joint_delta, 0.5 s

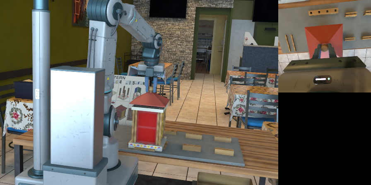R joints -6 -10 -26 121 0 55 -19, 405 -126 271, 24 0 -97, -2 -100 0, 23. Torso joints 491. Base. Camera -994 -339 504, 97 18 -17, 20 -98 5

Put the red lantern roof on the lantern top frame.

R500507497515505480494492 B500500500
